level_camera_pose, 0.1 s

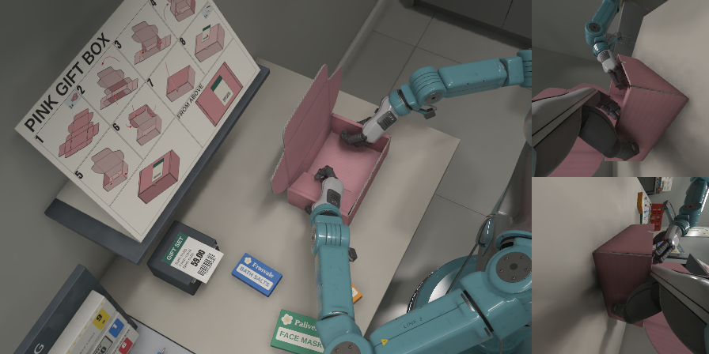R 121 1350 853, -62 69 37, -52 -1 -86, 4, tips 14 41 123, 21 60 124, 4 61 124. L 27 1323 669, -41 80 44, -44 25 -86, 59, tips 16 -11 125, 21 -85 126, 4 -86 126. Base. Camera 1377, -6 88 48, 100 7 0
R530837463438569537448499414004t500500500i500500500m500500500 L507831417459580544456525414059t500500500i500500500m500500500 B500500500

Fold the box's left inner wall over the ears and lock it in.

R531841464435566538449500414000t504521490i499491497m500495498 L506832418453580538455515412052t500497500i500505500m500503500
